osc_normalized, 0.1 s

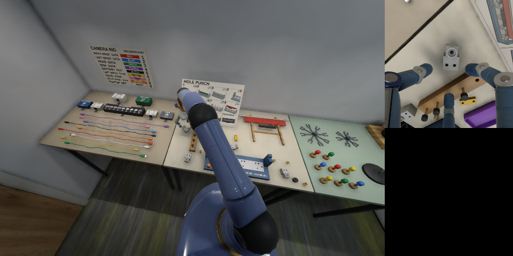R 581 311 80, -1 -1 -100, 38 -93 1, 57, tips 0 -37 147, 32 18 146, -31 18 147. Base. Camera 15 165 790, 61 11 -79, 18 -98 0

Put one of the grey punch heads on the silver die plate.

[0.007, 0.005, -0.006, -0.005, 0.011, -0.025, 0.20, 0.000, 0.000, 0.000, 0.000, 0.000, 0.000, 0.000, 0.000, 0.000, 0.000, 0.000, 0.000]
